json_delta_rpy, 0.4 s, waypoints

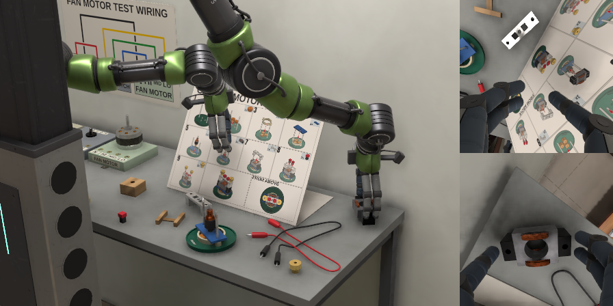R 527 -430 41, 0 0 -100, -77 -63 0, 97, tips 0 -57 146, 12 56 147, -12 56 147. L 404 -110 170, 10 -11 -99, 91 41 4, 30, tips 0 24 146, 12 -23 146, -12 -24 146. Base. Camera -932 -1118 855, 74 55 -39, 59 -81 -4

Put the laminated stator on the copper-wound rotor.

{"right": {"position": {"x": 0.3, "y": -0.1, "z": -7.9}, "rotation": {"roll": -0.2, "pitch": -0.2, "yaw": -0.1}, "thumb": {"thumb_x": 0.0, "thumb_y": -0.3, "thumb_z": 0.0}, "index": {"index_x": 0.0, "index_y": -0.1, "index_z": 0.4}, "middle": {"middle_x": 0.0, "middle_y": -0.1, "middle_z": 0.4}}, "left": {"position": {"x": -0.5, "y": 0.3, "z": 0.2}, "thumb": {"thumb_x": 0.0, "thumb_y": -0.3, "thumb_z": -0.1}, "index": {"index_x": 0.0, "index_y": 0.1, "index_z": -0.1}, "middle": {"middle_x": 0.0, "middle_y": -0.1, "middle_z": -0.1}}, "base": {"forward": -0.9, "left": 0.0, "turn_left": 0.0}}
